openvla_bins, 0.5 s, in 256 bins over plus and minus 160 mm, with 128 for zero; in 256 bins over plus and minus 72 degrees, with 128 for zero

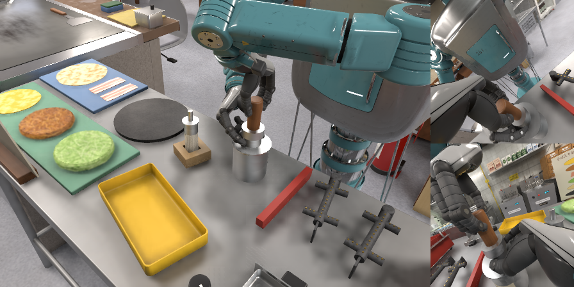R 79 -15 742, 51 80 -33, -83 34 -45, 21, tips 15 23 124, 15 72 125, 6 45 62. L 81 -76 689, -1 79 61, -65 46 -60, 23, tips 15 -27 124, 24 -65 125, 6 -64 126. Base. Camera 544, 1 -79 -62

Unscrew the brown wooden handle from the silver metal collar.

128 128 128 128 128 128 15 128 128 128 128 128 128 128 128 128 127 128 127 128 51 69 21 128 128 128 128 128 128 128 128 128 128 128 128
